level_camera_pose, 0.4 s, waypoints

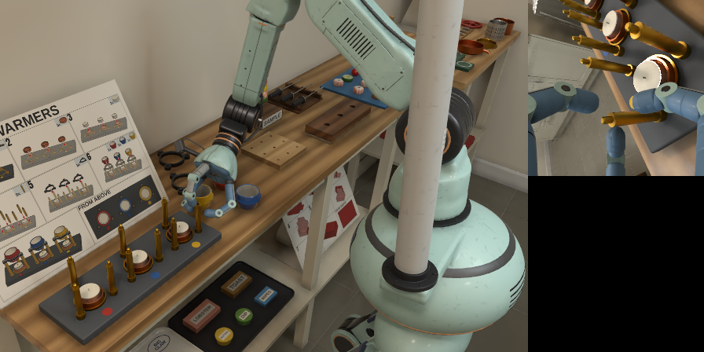R -104 659 845, -34 52 -79, 29 85 43, 34, tips 0 -25 133, 22 12 132, -22 12 132. Base. Camera 737, 3 55 83, 100 -6 0
R474665461466552421529585543034t500500500i500500500m500500500 B500500500

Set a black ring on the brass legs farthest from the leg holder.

R477639467479584450542554573034i501500500
